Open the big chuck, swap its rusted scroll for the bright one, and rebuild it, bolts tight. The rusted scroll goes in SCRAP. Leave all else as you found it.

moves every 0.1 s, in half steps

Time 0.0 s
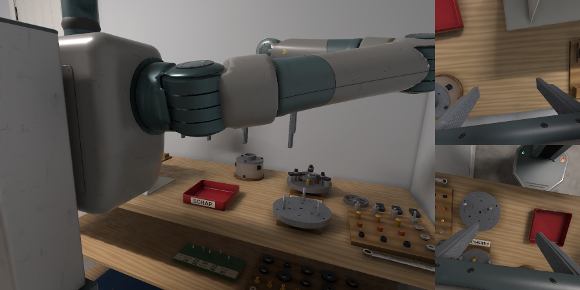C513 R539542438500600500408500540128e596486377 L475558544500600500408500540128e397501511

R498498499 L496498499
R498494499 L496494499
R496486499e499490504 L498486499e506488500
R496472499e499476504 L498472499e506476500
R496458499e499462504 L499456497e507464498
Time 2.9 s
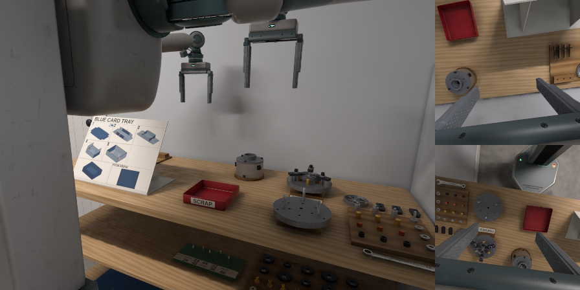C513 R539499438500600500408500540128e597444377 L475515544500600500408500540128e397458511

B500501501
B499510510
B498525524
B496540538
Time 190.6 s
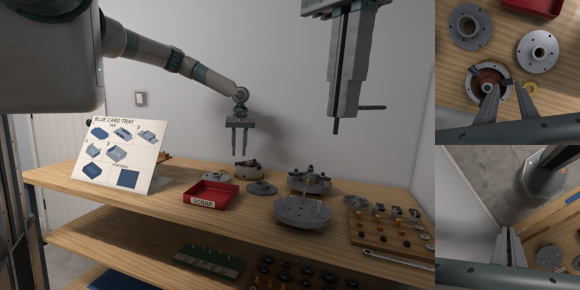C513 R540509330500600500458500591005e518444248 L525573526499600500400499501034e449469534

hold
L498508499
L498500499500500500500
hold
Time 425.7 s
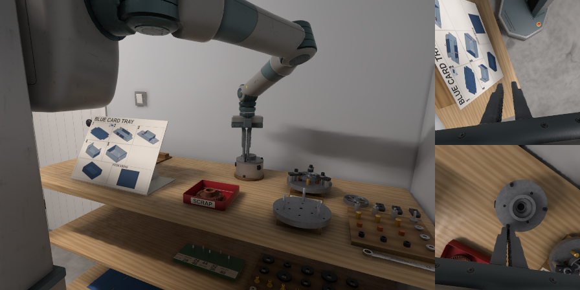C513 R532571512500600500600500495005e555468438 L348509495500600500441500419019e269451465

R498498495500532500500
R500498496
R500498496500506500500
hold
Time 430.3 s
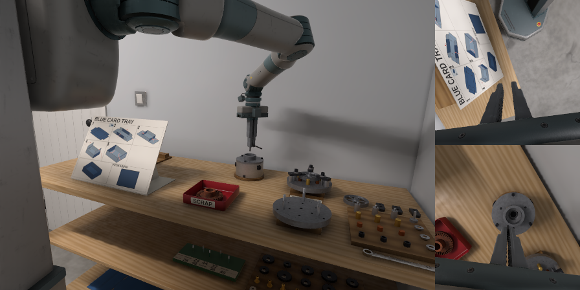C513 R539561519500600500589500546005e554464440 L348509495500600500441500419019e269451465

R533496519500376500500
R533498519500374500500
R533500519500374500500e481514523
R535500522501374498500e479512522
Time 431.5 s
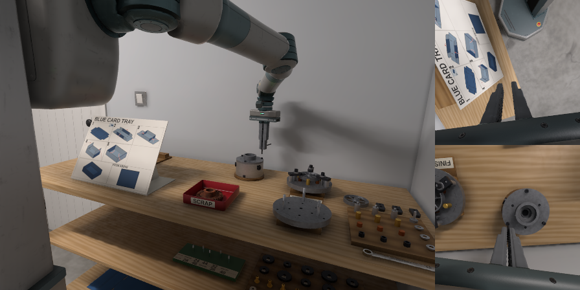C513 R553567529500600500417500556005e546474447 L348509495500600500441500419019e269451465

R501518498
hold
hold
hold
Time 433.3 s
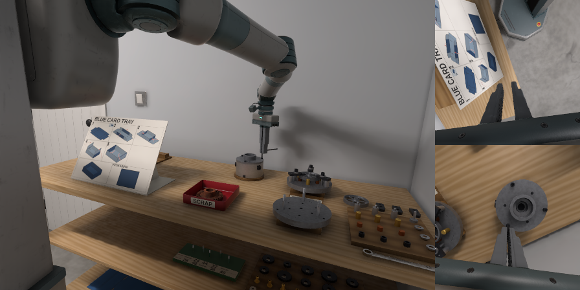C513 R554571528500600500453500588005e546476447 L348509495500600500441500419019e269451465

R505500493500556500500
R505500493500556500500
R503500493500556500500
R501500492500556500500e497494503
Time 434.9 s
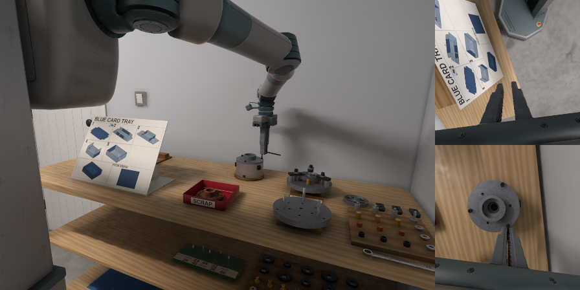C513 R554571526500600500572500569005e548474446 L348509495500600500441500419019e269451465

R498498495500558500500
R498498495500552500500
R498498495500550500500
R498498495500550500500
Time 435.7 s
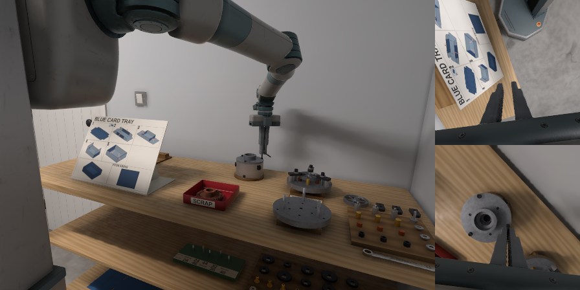C513 R553571525500600500599500516005e548473445 L348509495500600500441500419019e269451465

R497498497500534500500
hold
hold
hold
hold
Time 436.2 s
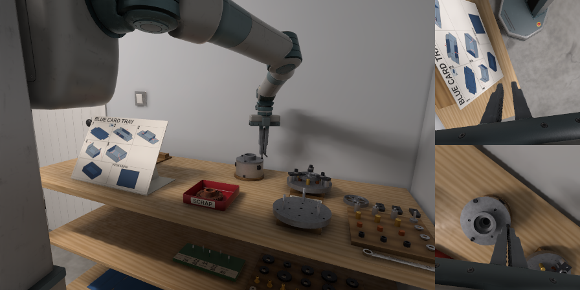C513 R552571525500600500600500504005e548473445 L348509495500600500441500419019e269451465

R500498496500516500500
R497498497500532500500e491498512
R497498497500544500500
R497498497500548500500
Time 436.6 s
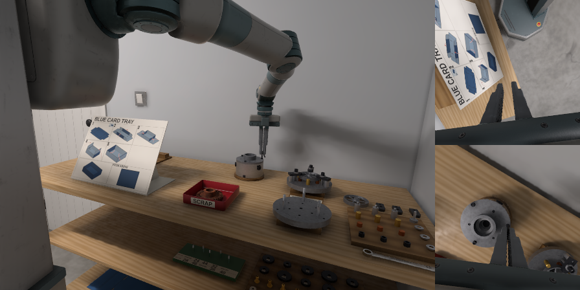C513 R552571525500600500600500490005e548472445 L348509495500600500441500419019e269451465

R497498497500548500500
R497498497500550500500
R496498499500550500500
R496498499500548500500
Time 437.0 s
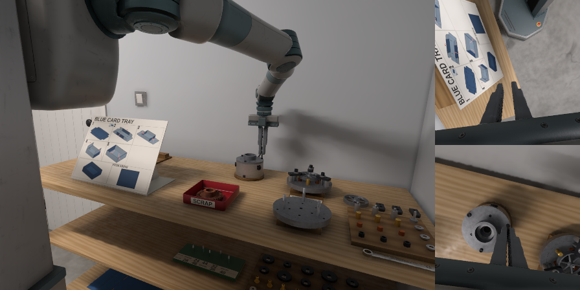C513 R552571526500600500593500463005e548472446 L348509495500600500441500419019e269451465

R499498497500534500500
R499498497
hold
hold
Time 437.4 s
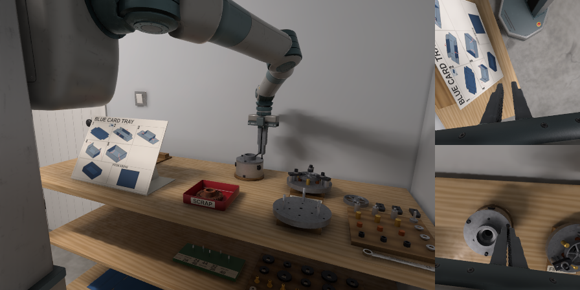C513 R551571526500600500587500450005e548472446 L348509495500600500441500419019e269451465

hold
R501498496500490500500
R501498496500480500500
R501498496501480498500
R501496496
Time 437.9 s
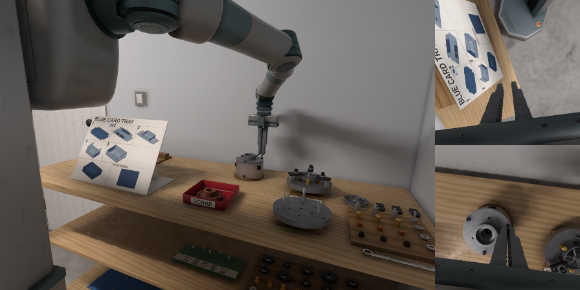C513 R551571526500600500591500458005e548472446 L348509495500600500441500419019e269451465

R501490496
R499478497499498502500
R497456497500498504500
R491432496501498509500
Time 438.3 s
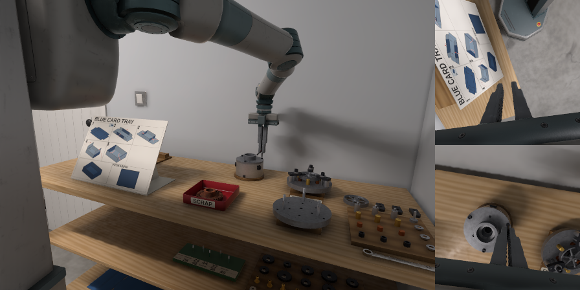C513 R551568526499600500591501460005e549470445 L348509495500600500441500419019e269451465

R477400493503498514500
R459376491504496519500
R433364485507496522500e529434468 Le504500506
R409364480506494524500
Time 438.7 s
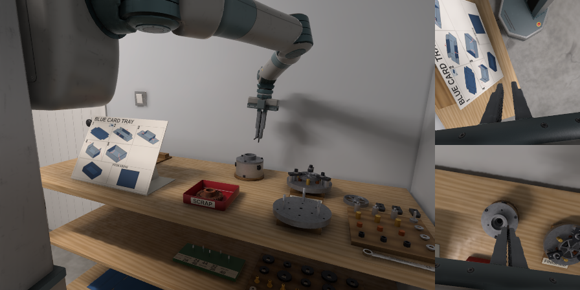C513 R545550525490599503592510461005e554461440 L348509495500600500441500419019e269451465

R387376476505494526500
R368390475505494526500
R356408473505494526500
R346420471507496526500
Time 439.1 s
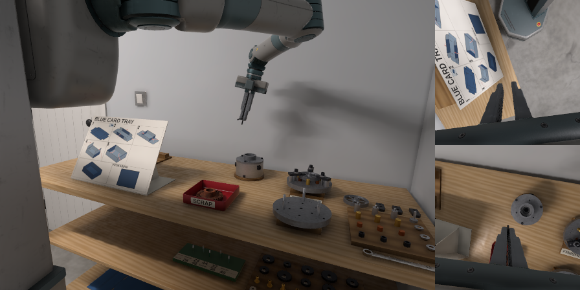C513 R525530521477597506591524465005e558452434 L348509495500600500441500419019e269451465

R341432467507496526500e503478493
R338440466507496526500e497484501
R335448467507494526500
R333454466507494526500 L505496498501502498509
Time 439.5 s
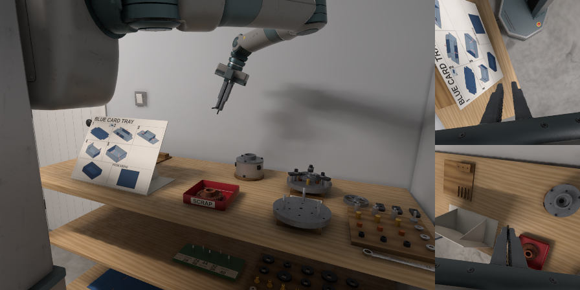C513 R498520516463592510587538469005e559449432 L348509495500600500441500419019e269451465

R330460467508494524500 L527492495499514491500
R331464465508494524500 L556486494497530480500
R329468467508496524500e475502533 L592478490497550469500e517492524
R331470465509496527500e471502538 L618470487497562458500
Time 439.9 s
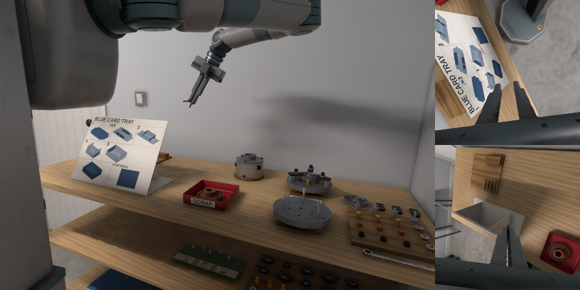C513 R473514512453587512583549473005e556449436 L354508495507600499433503426028e270451467

R329474467509496527500 L638464486502572449500
R333476466510496525500 L646462483506574445500
R341478467508496524500 L649462484514576441500
R353478470509496523500 L649462484519574439500
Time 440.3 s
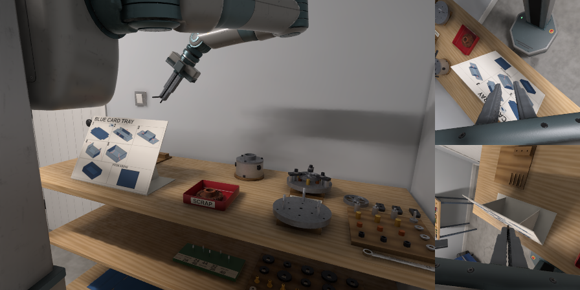C513 R442510506439578516575563478005e550449444 L379502492536593491412530464028e275452473

R378482473507496520500 L650464482524570436500
R405488479505496515500 L648470482528566438500
R444492485503498510500 L640488481528554444500e543542544
L625510481525542456500
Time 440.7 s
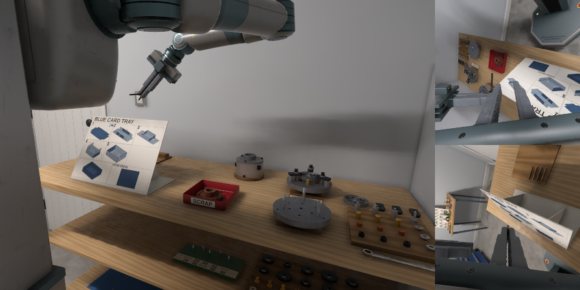C513 R424508503432572517569570482005e544450450 L401497490558580484419559500028e282458480

R493496495 L598532480515524472500
L574542481508512484500
L551542483
L535534488
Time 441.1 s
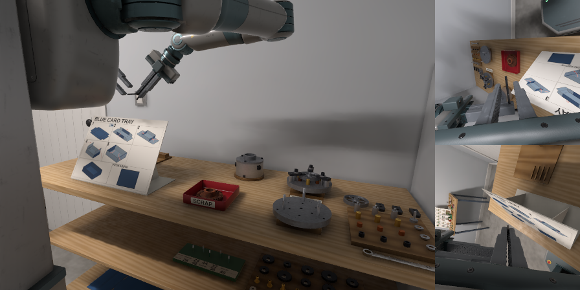C513 R423507503431571517568571482005e543450451 L418503487568571481432571517028e288464486

L521520491
L511508494500500500472
hold
L501500496
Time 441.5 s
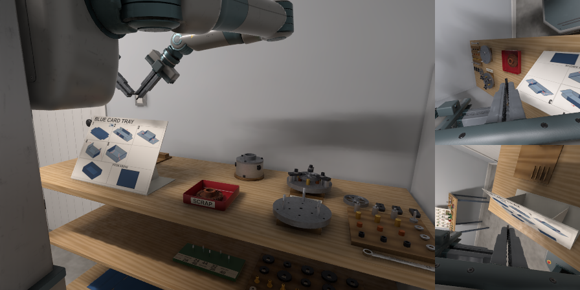C513 R422507502431571517568571482005e543450451 L421506487569570481432571518005e291465487

R501498496
hold
hold
R501498496502500501524
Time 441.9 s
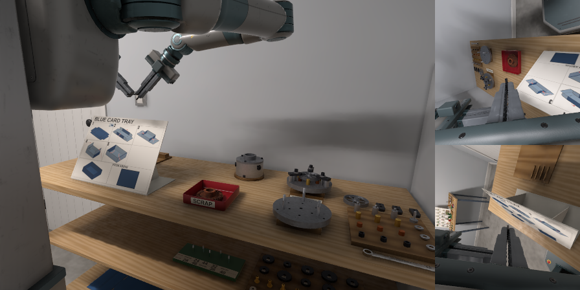C513 R422507502431571517568571482005e543450451 L421506487569570481432571518005e291465487

hold
hold
hold
R503496497
R513484494
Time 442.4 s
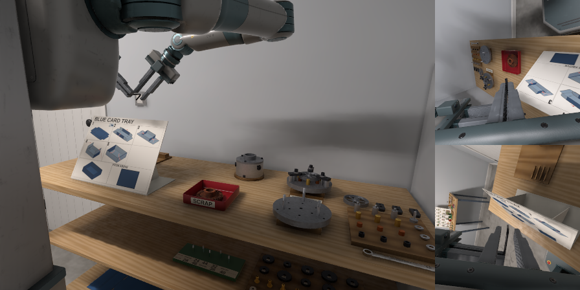C513 R423507502431571517568571482029e543450451 L421506487569570481432571517004e290465487

R527470491
R539458487
R551452485499502497500 L500498500502500501500
R561458485495502492500e528468466 L493504523509508504500
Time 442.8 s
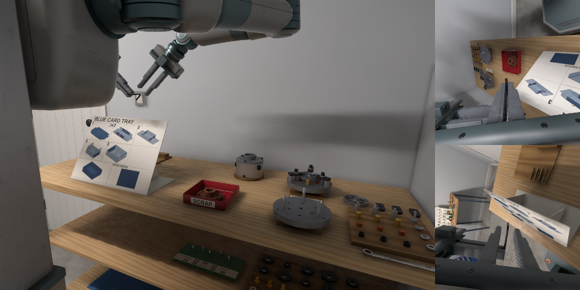C513 R428502501431571517568571482029e548448446 L421506487569570481432571518004e290465487

R579474489491506484500 L484512552519516507500
R604508497485508473500 L472524590530528511500
R628540506482512463532 L461534618539538515500
R645570513478514457500 L456544637543546516500e534502524
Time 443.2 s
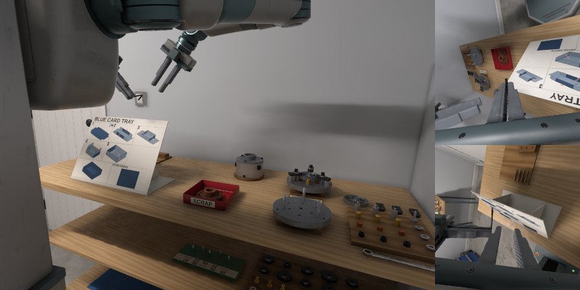C513 R444501500442580515576560475040e552442440 L417510499562576483432564537004e293466489

R652590517477516453500 L453550645547552518500e546498530
R649602518478518451500 L450558648546554520500
R646610522481518450500 L451566646543556521500
R643610523483520449500 L449574643541556522500
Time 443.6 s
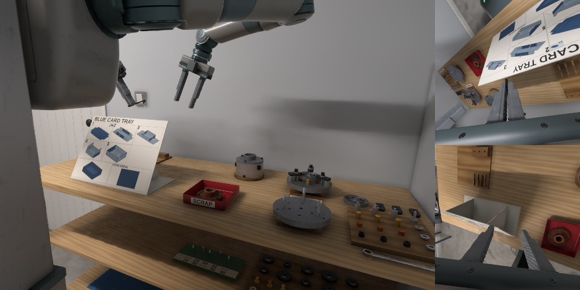C513 R469518504467594508585533460061e552441440 L409519525549586486444544571004e300466494

R639610523483520449500e472508534 L452586638538558523500
R627602521486518454500e465508540 L455598628538560523500
R609588518490514460500 L457610618536562524500
R571558510494510472500 L460624605531564525500e587534531
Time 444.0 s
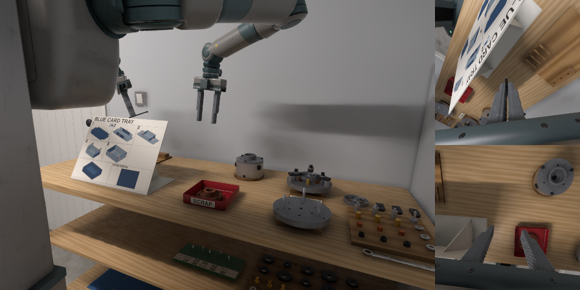C513 R491535508493600501586506449061e548442445 L401535547534594490470521593004e312470500

R535528503 L464632593529564526500e592538529
L469644576527564525500e593548525
L473650560524564526500e595556519
L480650542520562525500
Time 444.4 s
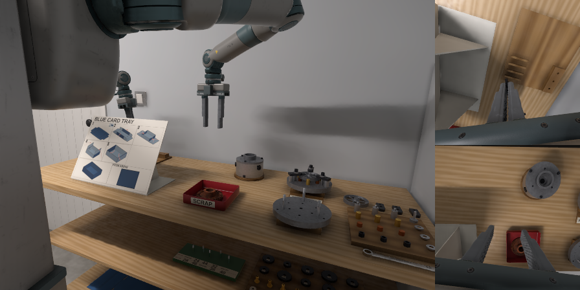C513 R496539509500600499585500447061e547443446 L396555561519598493500507600004e327477504

L485644528519560524500
L489622517513550522500
L492600510511540517500
L495574502506526511500
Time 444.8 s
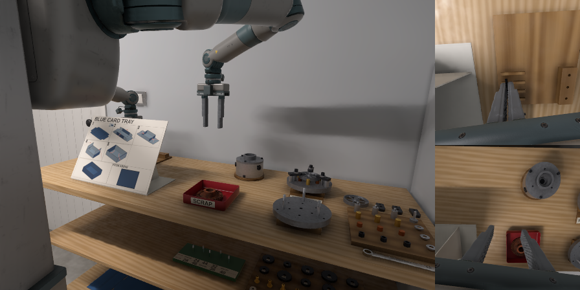C513 R496539509500600500585500447061e547442446 L393579566504600498533501594004e339487504

R499498497 L496556499504514506500
L499530497503506503500
L499514497
hold
